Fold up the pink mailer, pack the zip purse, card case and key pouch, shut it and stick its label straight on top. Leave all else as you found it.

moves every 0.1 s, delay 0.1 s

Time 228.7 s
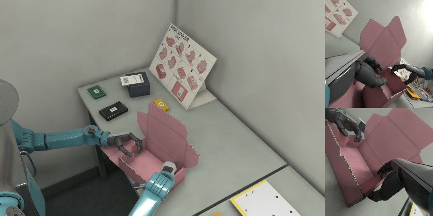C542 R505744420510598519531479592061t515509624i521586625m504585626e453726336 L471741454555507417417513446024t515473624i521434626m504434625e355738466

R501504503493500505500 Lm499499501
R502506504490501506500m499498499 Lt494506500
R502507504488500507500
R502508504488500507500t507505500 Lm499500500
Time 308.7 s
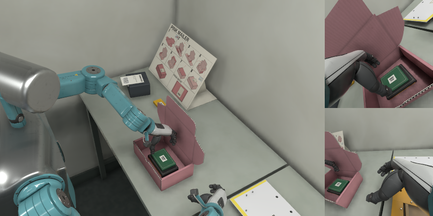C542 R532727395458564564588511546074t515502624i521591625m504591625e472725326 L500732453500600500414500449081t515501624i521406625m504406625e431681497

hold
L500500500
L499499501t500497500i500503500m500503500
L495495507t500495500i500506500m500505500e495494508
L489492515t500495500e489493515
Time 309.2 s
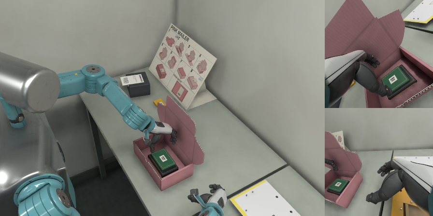C542 R532727395458564564588511546074t515502624i521591625m504591625e472725326 L500731453500600500414500450080t515501624i521406625m504406625e431680497

L479494528t500495500i500504500m500505500e477494527
L471498540t500494500i500504500m500502500e465496535
L467500546t500498500i500501500m500502500e458497537
L466500546e454497534
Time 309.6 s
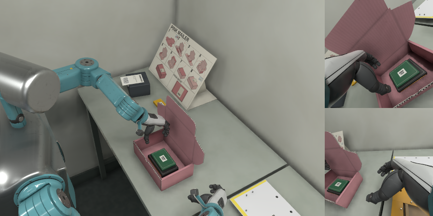C542 R532727395458564564588511546074t515502624i521591625m504591625e472725326 L492729464500600500414500449067t515494624i521412625m504412625e422678508

L467500546e451497530
L468500546e449496526
L471500546e451495521
L478500546e455494516
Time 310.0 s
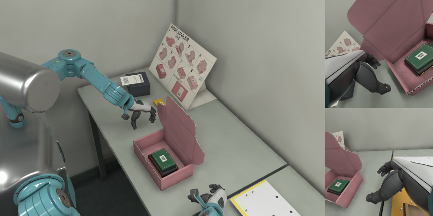C542 R532727395458564564588511546074t515502624i521591625m504591625e472725326 L478728485500600500414500450066t515494624i521413625m504412625e401676521

L496500547
L514500549
L525500549
L528500549
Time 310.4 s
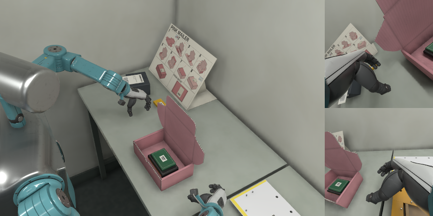C542 R532727395458564564588511546074t515502624i521591625m504591625e472725326 L474729502500600500414500450066t515494624i521413625m504412625e389675526

L528500549
L529500549
L529500549e524498493
L529501547e528498490
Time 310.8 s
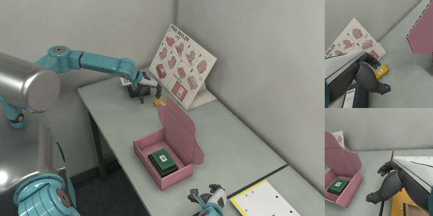C542 R532727396458564564588511546074t515502624i521591625m504591625e472725326 L488729526499600500414499450066t515494624i521413625m504412625e395675524

L524507540
L518516530
L510530516
L505538505
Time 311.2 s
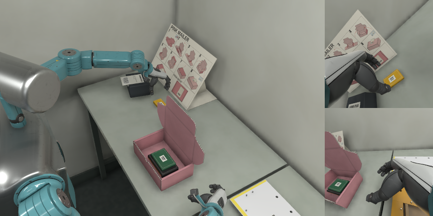C542 R532727395458564564588511546074t515502624i521591625m504591625e472725326 L497731542499600500414499450066t515494624i521413625m504412625e406676519

L501535500
L500524499500501499500
L500512499
L501504499500500500500
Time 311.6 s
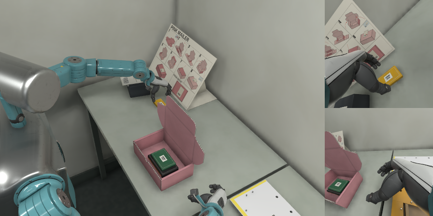C542 R532727395458564564588512546074t515502624i521591625m504591625e472725326 L499745545500600500413500450066t515494624i521412625m504412625e409683516

hold
hold
L501508500
L503516500
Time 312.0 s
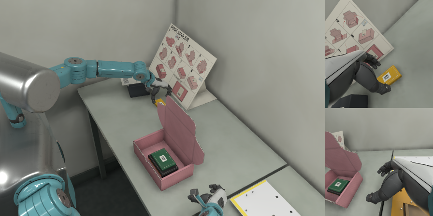C542 R532727395458564564588511546074t515502624i521591625m504591625e472725326 L500746544500600500413500450066t515494624i521412625m504412625e409683516

L503522500
L502522500
L500516500
L500508500
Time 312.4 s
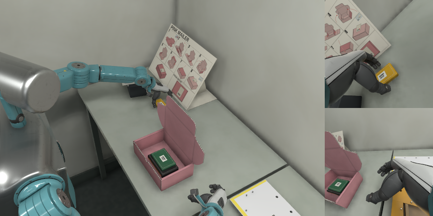C542 R532727395458564564588512546074t515502624i521591625m504591625e472725326 L500755545500600500413500450066t515494624i521412625m504412625e412688513

L500504500
hold
L500500500
Lt500497500i500503500m500503500
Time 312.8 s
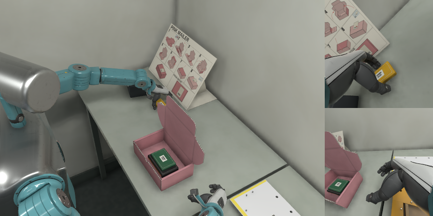C542 R532727395458564564588511546074t515502624i521591625m504591625e472725326 L501757544500600500413500450066t515494624i521412625m504413625e413689512

Lt500492500i500509500m500508500
Lt500488500i500513500m500512500
Lt500488500i500512500m500512500
Lt500490500i500505500m500510500
Lt500501500i500501500m501500500
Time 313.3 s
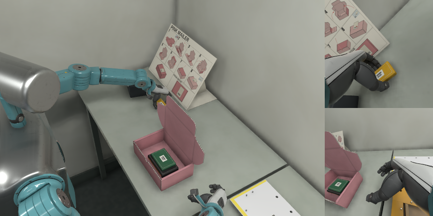C542 R532727395458564564588511546074t515502624i521591625m504591625e472725326 L500757544500600500413500450046t515484624i521424625m504423625e413689512

Lt500493499i500505499m500501499
Lt501483497i500511498m500504498
Lt501476495i500515497m500507498
hold
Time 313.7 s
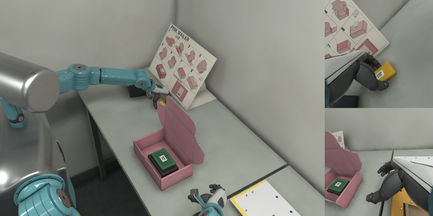C542 R532727395458564564588511546074t515502624i521591625m504591625e472725326 L500757545500600500413500450045t515484625i521425625m504424625e413689512

Lt502476495i499517497m500510498
hold
hold
hold
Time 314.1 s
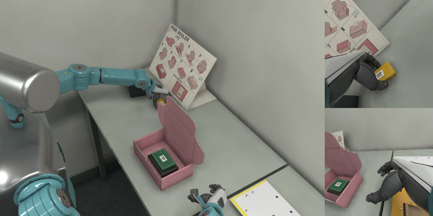C542 R532727395458564564588511546074t515502624i521591625m504591625e472725326 L500757544500600500413500450042t515483624i521426625m504425625e413689512

L500499500
L500496500
L500490500
L500480500e496487507
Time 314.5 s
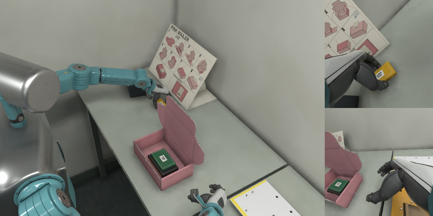C542 R532727396458564564588511546074t515502624i521591625m504591625e472725326 L501756544500600500413500450042t515483624i521426626m504425625e412689512

L500470500e494482509
L500460500e493479510
L500456500
L500462500
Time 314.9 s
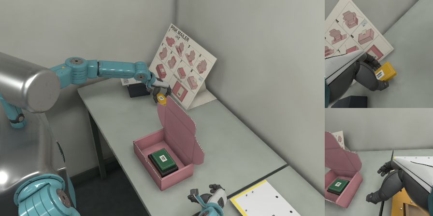C542 R532727396458564564588511546074t515502624i521591625m504591625e472725326 L501744544500600500413500450042t515483624i521426626m504425625e410682516

L500473500
L500486500
L500495500
hold
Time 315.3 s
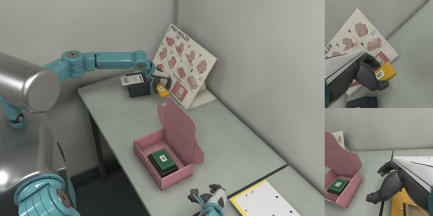C542 R532727395458564564588511546074t515502624i521591625m504591625e472725326 L501732544500600500413500450042t515483624i521426626m504425625e408677518

L500500500
L499499499
L496495494
L492490486
